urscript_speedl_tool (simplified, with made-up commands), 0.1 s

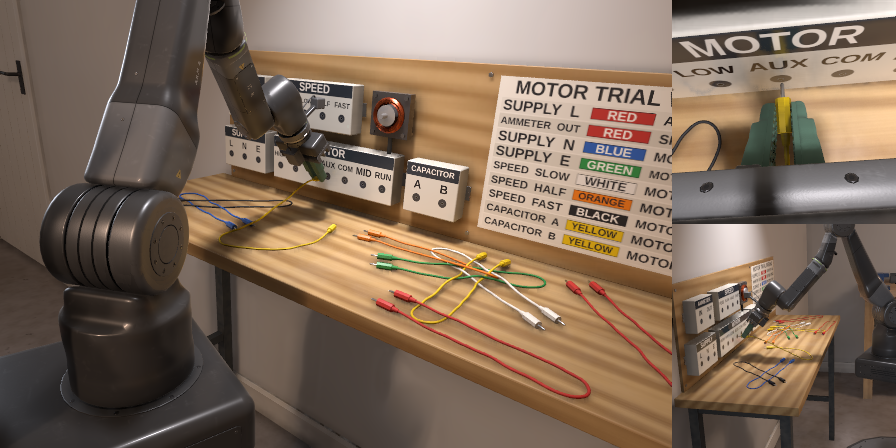R -28 272 1080, 37 80 48, 79 0 -61, 12. Base. Camera 1187, 2 34 94, 100 -5 0

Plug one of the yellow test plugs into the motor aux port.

speedl(in_tool([0.032, 0.000, 0.024, 0.00, 0.04, 0.00]), a=5)
rq_move(254)
set_base([0.000, 0.000, 0.00])
